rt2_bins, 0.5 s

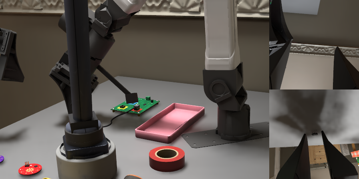R 270 -7 15, 23 56 -79, -94 35 -1, 26. L 285 130 117, 63 -68 -38, 76 64 11, 75. Camera -639 54 340, 93 -21 -29, -24 -97 -5

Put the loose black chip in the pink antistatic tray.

0 128 128 127 128 128 128 255 128 128 128 128 128 128 0
